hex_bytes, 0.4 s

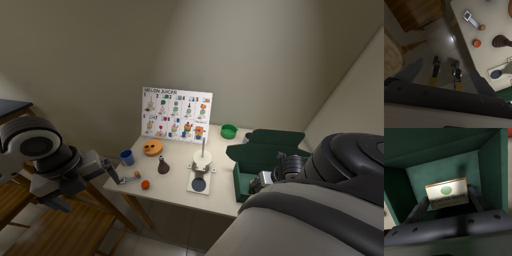R 298 526 247, 2 98 21, 99 0 -12, 92. L -270 363 159, 0 100 0, 79 0 62, 110. Base. Head -38 40. Camera 579, 0 64 77, 100 0 0

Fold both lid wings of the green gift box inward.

82B7D97637F17F47FD2AD800800800800800800000800800800800800
